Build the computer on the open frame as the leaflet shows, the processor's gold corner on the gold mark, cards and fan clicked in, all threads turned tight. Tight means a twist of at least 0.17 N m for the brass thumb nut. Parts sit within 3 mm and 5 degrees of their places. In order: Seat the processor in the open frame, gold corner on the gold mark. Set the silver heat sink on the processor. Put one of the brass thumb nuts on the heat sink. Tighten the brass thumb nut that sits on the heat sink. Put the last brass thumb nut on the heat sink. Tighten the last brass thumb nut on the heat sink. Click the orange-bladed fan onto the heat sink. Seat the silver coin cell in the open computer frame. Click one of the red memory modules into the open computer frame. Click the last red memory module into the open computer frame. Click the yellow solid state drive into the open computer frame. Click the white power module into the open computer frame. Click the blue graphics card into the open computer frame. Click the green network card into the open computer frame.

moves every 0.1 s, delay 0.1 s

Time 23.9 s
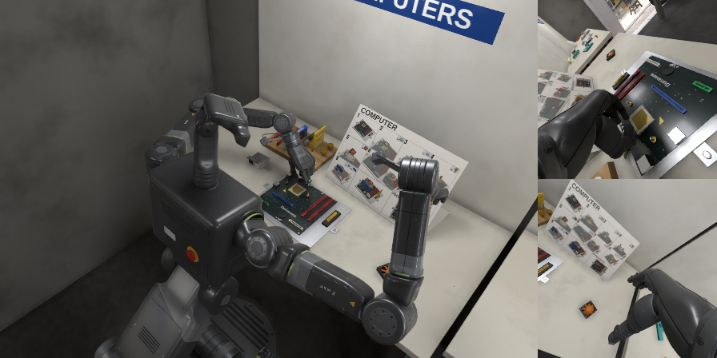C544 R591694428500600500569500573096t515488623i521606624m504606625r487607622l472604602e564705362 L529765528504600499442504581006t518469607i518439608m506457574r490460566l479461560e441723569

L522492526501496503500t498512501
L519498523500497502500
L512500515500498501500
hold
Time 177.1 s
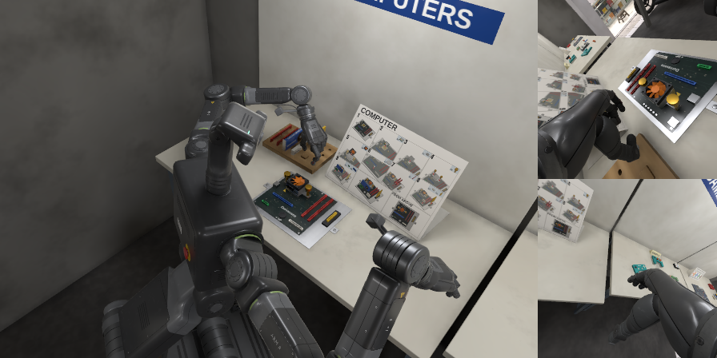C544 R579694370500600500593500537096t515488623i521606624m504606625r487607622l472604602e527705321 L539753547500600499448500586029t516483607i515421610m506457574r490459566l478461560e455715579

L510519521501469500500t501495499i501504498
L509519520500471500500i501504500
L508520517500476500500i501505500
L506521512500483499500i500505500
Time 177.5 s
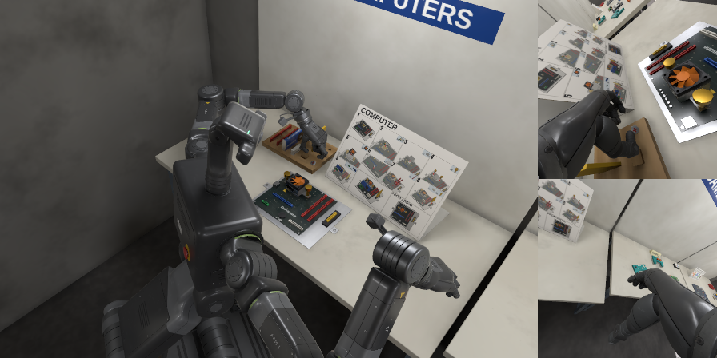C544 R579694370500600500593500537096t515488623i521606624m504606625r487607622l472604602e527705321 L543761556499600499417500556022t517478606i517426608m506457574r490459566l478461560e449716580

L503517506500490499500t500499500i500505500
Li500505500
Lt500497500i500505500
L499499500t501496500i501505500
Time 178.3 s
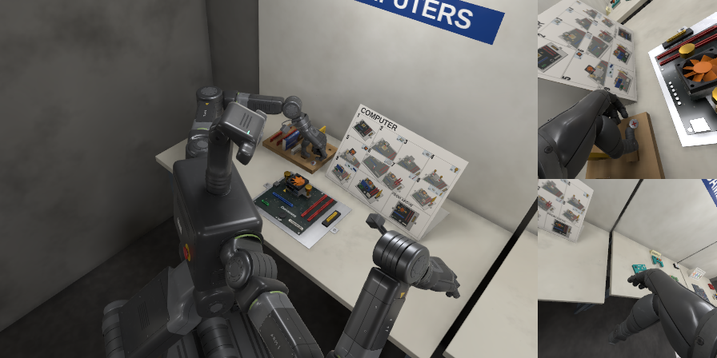C544 R579694370500600500593500537096t515488623i521606624m504606625r487607622l472604602e527705321 L544767558500600499411501546009t518472606i518439608m506457574r490459566l478461560e447717579

Lt499496500i500504500
Lt500496500
Lt500496500
L501501502t500496500
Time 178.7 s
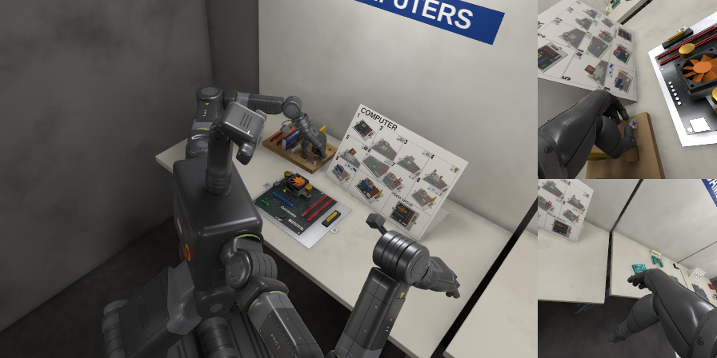C544 R579694370500600500593500537096t515488623i521606624m504606625r487607622l472604602e527705321 L544767558500600499411501546003t517467606i518442608m506457574r490459566l478461560e447717579

L505504509t500496500
L508508513501499500500t500498500
L506510510t500497498i501506497m500500499r500500499l501500499
L502510504t500499500i500501500m500499500r499500500l501500500
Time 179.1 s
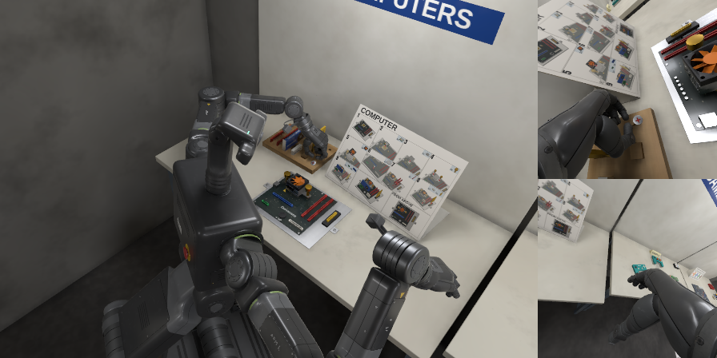C544 R579694370500600500593500537096t515488623i521606624m504606625r487607622l472604602e527705321 L546769561500600500411500545000t518463606i518443608m506457574r490459566l478461560e448718579

L499506500t501497498i501504498r500500499l500500499
L499502498t500502501i500498501m500500501r500501500l500499500
L498499496t500500501l500500501
L498499496r500500501l500500501
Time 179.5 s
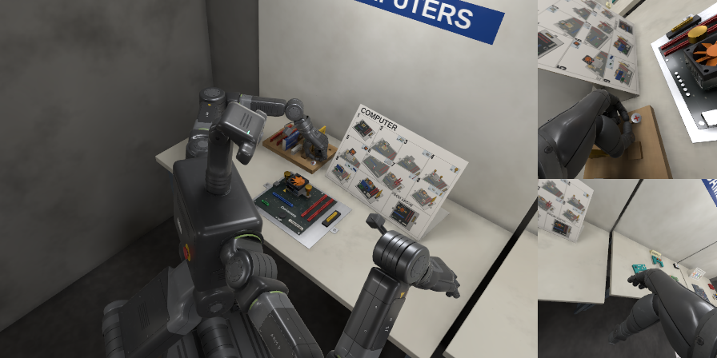C544 R579694370500600500593500537096t515488623i521606624m504606625r487607622l472604602e527705321 L546771561500600500411500545000t518462606i519445607m506457574r490460566l479461559e449718579

L498499497
L498500497
L498500497
L498501497
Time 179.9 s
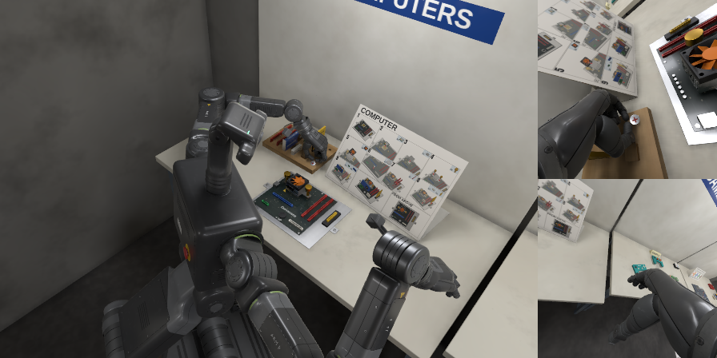C544 R579694370500600500593500537096t515488623i521606624m504606625r487607622l472604602e527705321 L546771560500600500411500545000t518462606i519444608m506457574r490460566l478461560e448718579

L498501497
L498502497
L498502497
L498502497
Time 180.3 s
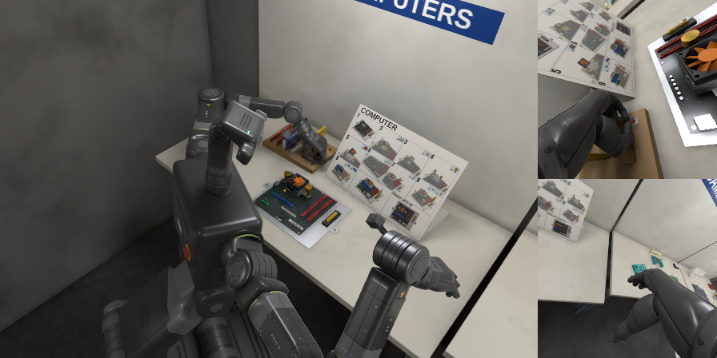C544 R579694370500600500593500537096t515488623i521606624m504606625r487607622l472604602e527705321 L545772559501600500411500545000t518462606i519444608m506457574r490460566l478461560e448719579

L498502497
hold
L499500499
hold
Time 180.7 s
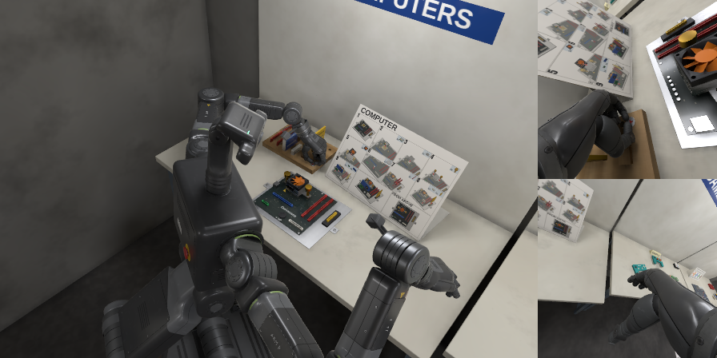C544 R579694370500600500593500537096t515488623i521606624m504606625r487607622l472604602e527705321 L545773558500600500411500545000t518462606i519444608m506457574r490460566l478461560e447719579

hold
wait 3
Li499500500
L499499500t500501500i499499500
L495490498500499500500t500507501i498492500
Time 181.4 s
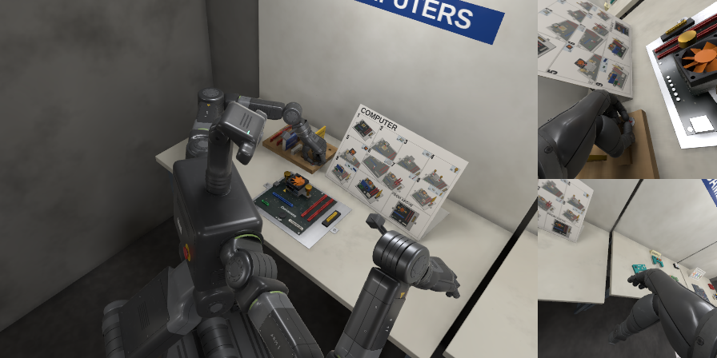C544 R579694370500600500593500537096t515488623i521606624m504606625r487607622l472604602e527705321 L545773557500600500411500545000t518462606i519444608m506457574r490460566l478461560e447719579

L489478494500496500500t499512501i498487500
L478469487500490500500t499513500i498488500
L468467479500484500500i499493500
L474469483500481501500
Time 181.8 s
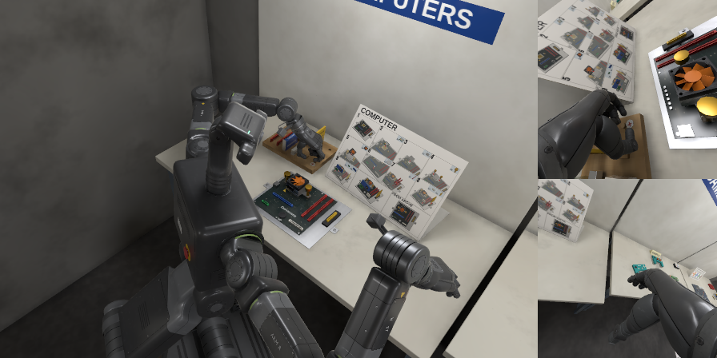C544 R579694370500600500593500537096t515488623i521606624m504606625r487607622l472604602e527705321 L538764554500600501407500536016t517475607i517431608m506457574r490460566l478461560e442717579

L491471494500479500500
L514488508499479500500e510494502
L530509517499480501500e526499503
L528525517500484501500e526504502
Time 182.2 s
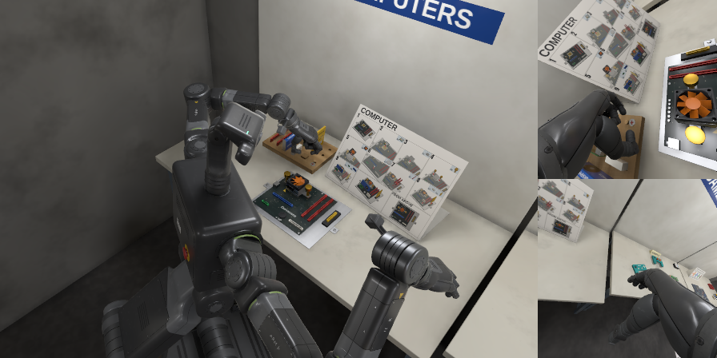C544 R578694370500600500593500537096t515488623i521606624m504606625r487607622l472604602e527705321 L537756553500600500400500508019t517477607i517429608m506457574r490460566l478461560e437714579

L515531510500490500500e512507501
L504523504500495499500
L500510501
hold
